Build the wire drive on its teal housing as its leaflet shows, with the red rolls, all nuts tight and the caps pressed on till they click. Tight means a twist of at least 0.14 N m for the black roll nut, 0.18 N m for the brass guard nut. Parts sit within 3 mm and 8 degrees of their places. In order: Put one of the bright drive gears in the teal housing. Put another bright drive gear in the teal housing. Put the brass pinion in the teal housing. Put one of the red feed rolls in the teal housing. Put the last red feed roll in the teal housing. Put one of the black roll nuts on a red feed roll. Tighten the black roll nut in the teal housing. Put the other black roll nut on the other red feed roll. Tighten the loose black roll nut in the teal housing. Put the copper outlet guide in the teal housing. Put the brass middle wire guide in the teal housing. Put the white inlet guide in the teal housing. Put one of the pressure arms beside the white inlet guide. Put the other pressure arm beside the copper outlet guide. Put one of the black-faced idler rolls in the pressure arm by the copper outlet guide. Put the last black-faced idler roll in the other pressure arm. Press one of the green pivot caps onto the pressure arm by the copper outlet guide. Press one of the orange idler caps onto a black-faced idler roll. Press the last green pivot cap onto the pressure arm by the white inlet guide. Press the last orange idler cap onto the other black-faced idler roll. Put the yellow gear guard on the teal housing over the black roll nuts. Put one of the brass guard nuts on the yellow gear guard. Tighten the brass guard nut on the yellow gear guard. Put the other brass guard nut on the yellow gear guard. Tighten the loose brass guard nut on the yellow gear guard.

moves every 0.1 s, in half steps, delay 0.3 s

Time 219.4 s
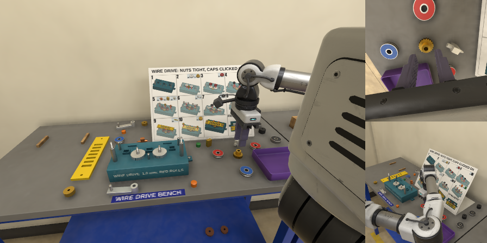C528 R551592377500600500489500599030e624540325

hold
hold
R497516499
R497530499
R497540499
R500536500
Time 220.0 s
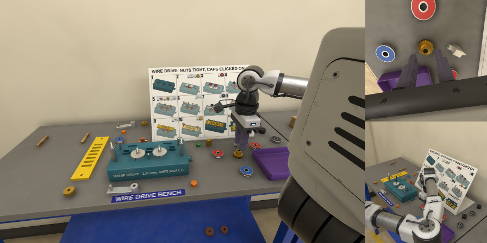C528 R551595377500600500489500599030e624541325

R500522500
R500508500
hold
hold
R500500500500500500470
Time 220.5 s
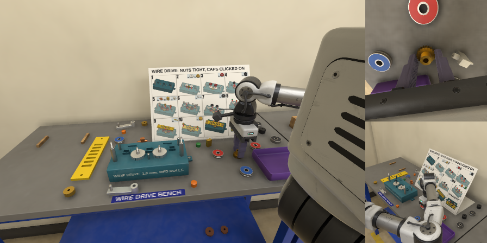C528 R550602377500600500489500599030e624544325

hold
hold
hold
hold
hold
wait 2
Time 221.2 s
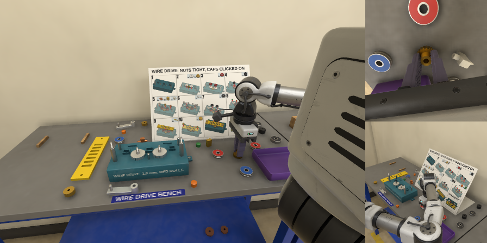C528 R550602377500600500489500599017e624544325

R500474500e500496500
R500450500
R500432500
R500432500
R500454500
hold
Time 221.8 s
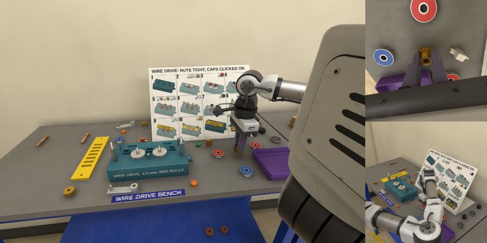C528 R551594377500600500489500599017e624541325

hold
hold
hold
R481494489
R458486478
R432478464
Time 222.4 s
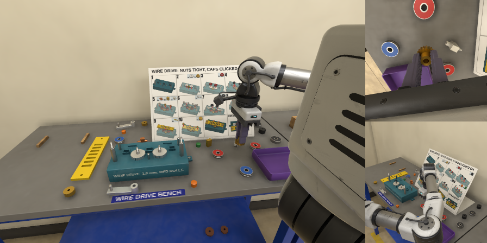C528 R551588377500600500489500599017e624538325

R415472456
R403470450
R399470447
R399470447
R399470450
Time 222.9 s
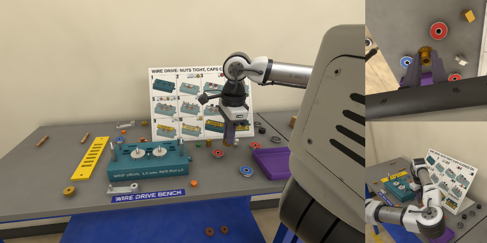C528 R533582368500600501489500599017e616532335

R394476458
R388484467
R386492481
R383500495
R389510510501500502500
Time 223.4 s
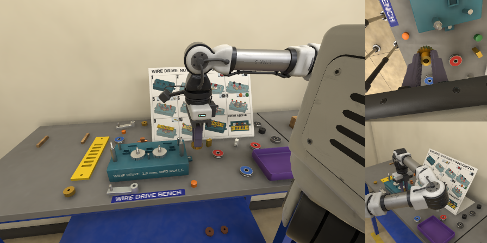C528 R506576356501600500489500599017e596523352

R395516520
R417518524
R442514522
R471508515
hold
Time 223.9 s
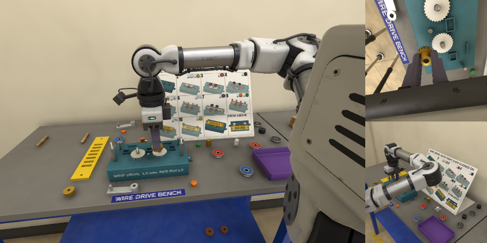C528 R479578358501600500489500599017e569520365

hold
hold
hold
R500512500
R500524500
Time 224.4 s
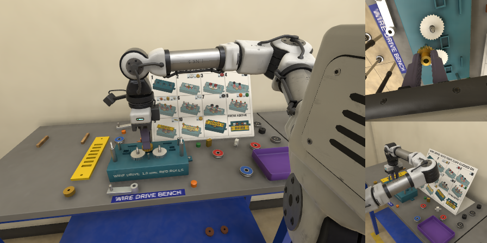C528 R476579360500600500489500599017e565521366

R498526501
R499520503
R501516502
R502514499
R500508500
hold
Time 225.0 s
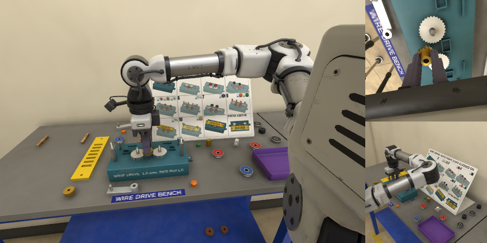C528 R475585360500600500489500599017e565523366

hold
hold
R500508500
R500516500
R500520500
R500516500
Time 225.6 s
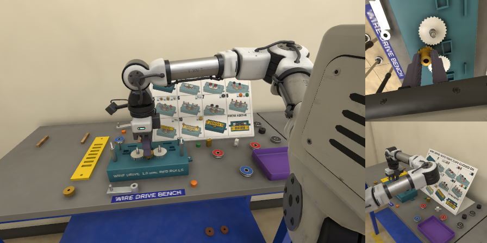C528 R475586360500600500489500599017e565524367

R500510500
hold
hold
R500504500500500500515
R500504500500500500507
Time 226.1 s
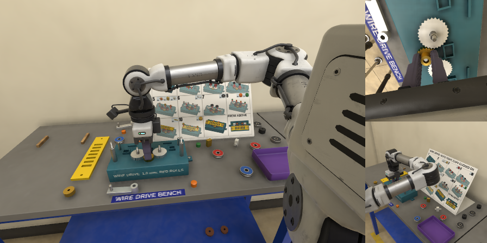C528 R475589360500600500489500599017e565525367

hold
hold
hold
hold
hold
hold
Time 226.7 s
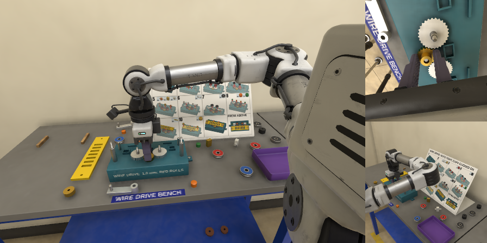C528 R475590360500600500489500599024e565525367

R501482502
R503458501
R509430503e512474489
R521416505500500500527e522470485
R549426515e550476478
R577448525e575486471
R598480530
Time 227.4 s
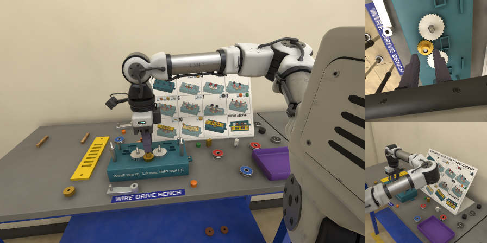C528 R477577361500600500489500599024e567521365

R603502534
R606514535
R604514533
R604514533
R604516533
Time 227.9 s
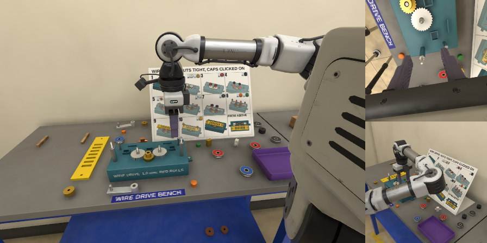C528 R501572368500600500489500599051e590522356

R602528533
R593544531
R571564522
R546578515
R522574507
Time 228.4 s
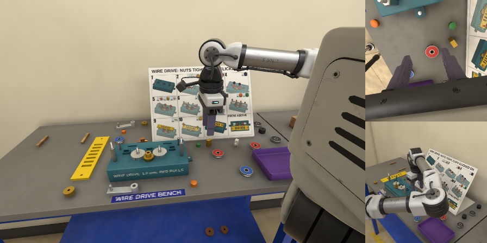C528 R527578377499600500489500599051e610529342

R508556502
R500530500
R500510500
hold
hold
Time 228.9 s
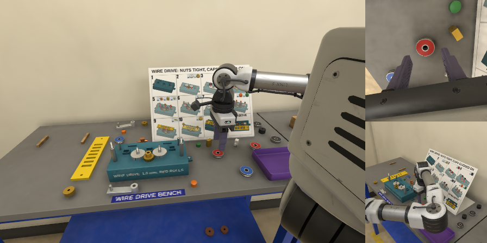C528 R533594378500600500489500599051e614538339

hold
R500512500
R500526500
R499536498e501526502
R499538498
R499536498
R502530499
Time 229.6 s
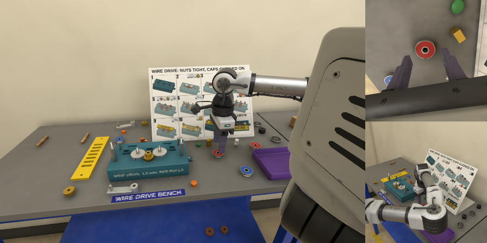C528 R533597379500600500489500599051e614540339

R502518499
hold
hold
hold
R500500500500500500460
